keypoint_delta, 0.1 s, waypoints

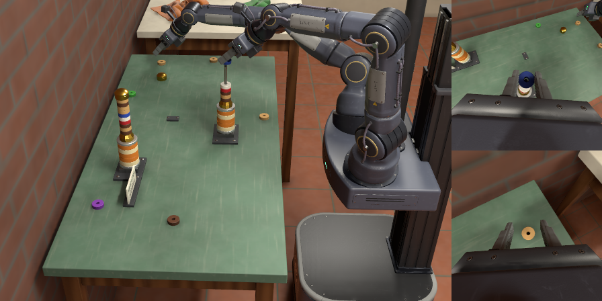R -256 938 2099, -59 75 29, 43 0 90, 51. L -2 730 1576, -62 69 36, 50 0 87, 29. Base. Camera 1760, 0 56 83, 100 0 0

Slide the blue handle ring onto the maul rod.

R500501500500499499500500499 L502508499486500476515500525 B500499500
